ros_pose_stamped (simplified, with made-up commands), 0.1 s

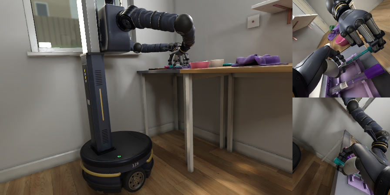R 430 -184 811, 3 32 -95, 6 94 33, 14, tips 16 31 124, 24 61 125, 7 60 126, -10 43 56, -22 42 51. L 549 -192 812, -2 -29 -96, 6 95 -29, 11, tips 16 -34 123, 24 -60 125, 1 -59 125, -10 -42 58, -22 -41 52. Base. Camera -502 -1124 807, 57 80 -17, 81 -59 -6
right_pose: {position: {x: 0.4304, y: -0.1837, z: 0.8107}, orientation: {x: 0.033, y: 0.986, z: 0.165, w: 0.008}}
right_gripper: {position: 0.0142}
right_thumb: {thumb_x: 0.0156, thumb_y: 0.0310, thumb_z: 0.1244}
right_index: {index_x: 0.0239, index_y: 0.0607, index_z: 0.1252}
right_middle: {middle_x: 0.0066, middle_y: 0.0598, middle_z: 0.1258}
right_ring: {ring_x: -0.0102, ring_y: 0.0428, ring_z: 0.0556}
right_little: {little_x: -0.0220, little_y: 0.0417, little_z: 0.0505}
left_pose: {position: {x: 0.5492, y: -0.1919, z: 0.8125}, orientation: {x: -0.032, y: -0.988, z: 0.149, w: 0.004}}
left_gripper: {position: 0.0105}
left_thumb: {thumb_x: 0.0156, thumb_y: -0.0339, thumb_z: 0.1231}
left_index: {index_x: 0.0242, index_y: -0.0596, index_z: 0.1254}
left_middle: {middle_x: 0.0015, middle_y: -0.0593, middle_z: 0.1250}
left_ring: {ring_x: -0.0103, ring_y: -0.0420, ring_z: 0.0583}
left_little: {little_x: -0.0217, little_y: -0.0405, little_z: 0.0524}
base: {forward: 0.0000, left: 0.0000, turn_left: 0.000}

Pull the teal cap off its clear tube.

right_pose: {position: {x: 0.4304, y: -0.1834, z: 0.8106}, orientation: {x: 0.033, y: 0.986, z: 0.165, w: 0.008}}
right_gripper: {position: 0.0000}
right_thumb: {thumb_x: 0.0177, thumb_y: 0.0441, thumb_z: 0.1204}
right_index: {index_x: 0.0226, index_y: 0.0529, index_z: 0.1225}
right_middle: {middle_x: 0.0060, middle_y: 0.0546, middle_z: 0.1234}
right_ring: {ring_x: -0.0104, ring_y: 0.0430, ring_z: 0.0552}
right_little: {little_x: -0.0213, little_y: 0.0408, little_z: 0.0511}
left_pose: {position: {x: 0.5484, y: -0.1923, z: 0.8115}, orientation: {x: -0.033, y: -0.988, z: 0.148, w: 0.004}}
left_gripper: {position: 0.0000}
left_thumb: {thumb_x: 0.0156, thumb_y: -0.0429, thumb_z: 0.1211}
left_index: {index_x: 0.0232, index_y: -0.0546, index_z: 0.1235}
left_middle: {middle_x: 0.0055, middle_y: -0.0563, middle_z: 0.1230}
left_ring: {ring_x: -0.0103, ring_y: -0.0410, ring_z: 0.0613}
left_little: {little_x: -0.0207, little_y: -0.0395, little_z: 0.0554}
